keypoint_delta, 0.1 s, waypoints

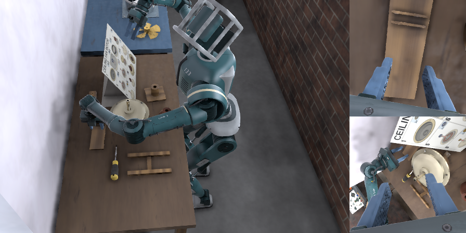R -194 982 1348, -40 71 -58, 41 71 58, 50. L -357 1295 1015, 2 99 13, 100 -1 -2, 44. Base. Camera 1371, 2 76 64, 100 -3 0

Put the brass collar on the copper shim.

R500499499500502502500502502 L488498570502498508502497514 B500500500
